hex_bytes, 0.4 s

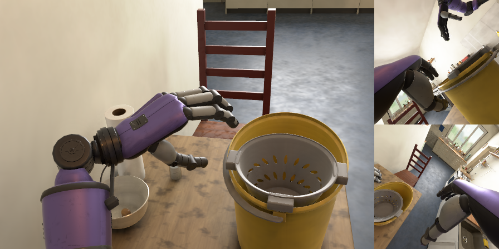R 415 253 563, 0 100 0, 25 0 97, 168, tips 26 -18 216, 37 182 218, 7 183 219, -22 184 213, -49 181 180. L 25 545 740, 72 60 36, -57 80 -19, 105, tips 26 -16 218, 37 -148 219, 7 -148 219, -22 -149 213, -47 -146 194. Camera 1566, -4 55 83, 100 8 0

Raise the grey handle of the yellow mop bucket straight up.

80080080080080080000080080080080080080080080080080080080080080080088A73899D8008008005F7800800800800800800800800800800800800800800800
